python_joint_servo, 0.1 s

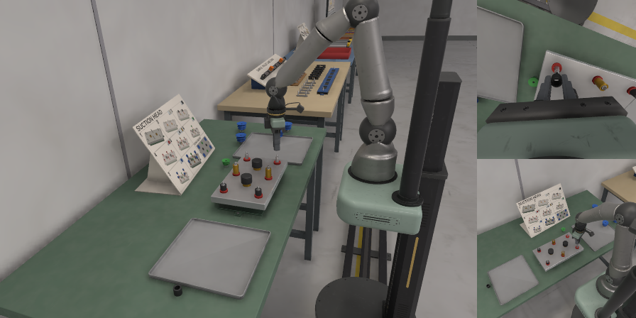R joints 1 7 0 132 0 41 -25, 390 -10 135, 0 0 -100, -40 92 0, 20. Torso joints 523. Base. Camera 60 1218 700, 33 -84 -44, -94 -35 -5
arm.servo_j([0.022, 0.127, -0.007, 2.298, 0.004, 0.718, -0.440])
arm.gripper.move(0.020)
torso.move(0.523)
base.move(0.000, 0.000, 0.000)

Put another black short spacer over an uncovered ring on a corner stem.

arm.servo_j([0.021, 0.134, -0.007, 2.304, 0.004, 0.705, -0.439])
arm.gripper.move(0.000)
